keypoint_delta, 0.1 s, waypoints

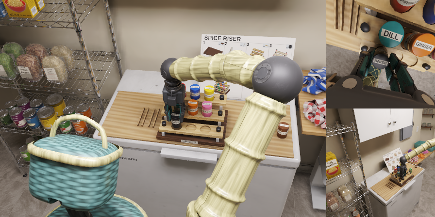R -25 942 961, 0 100 0, 98 0 -22, 39. Camera 1077, -6 68 73, 100 8 0

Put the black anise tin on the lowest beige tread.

R500504500505500498496500500
